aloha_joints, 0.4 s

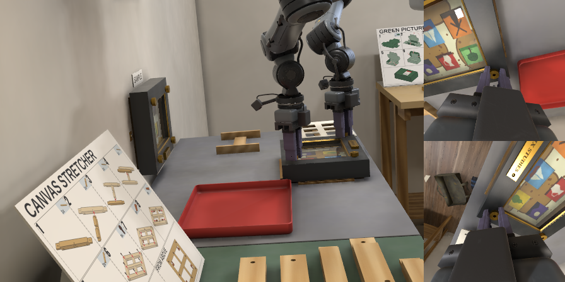R joints 65 57 -109 128 -65 -35 25, 251 -245 949, 0 0 -100, 76 65 0, 20. L joints 76 4 -110 84 -68 -12 -36, 403 -22 951, 0 0 -100, 45 89 0, 21. Torso joints 594. Base. Camera 433 1526 1349, 11 -97 -22, -99 -9 -10
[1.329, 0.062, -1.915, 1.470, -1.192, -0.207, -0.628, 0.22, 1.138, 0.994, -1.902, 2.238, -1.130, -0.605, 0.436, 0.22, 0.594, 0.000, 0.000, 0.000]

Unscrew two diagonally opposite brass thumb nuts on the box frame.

[1.272, 0.083, -1.831, 1.455, -1.249, -0.266, 0.265, 0.00, 1.206, 0.979, -1.985, 2.243, -1.091, -0.595, -0.497, 0.00, 0.594, 0.000, 0.000, 0.000]
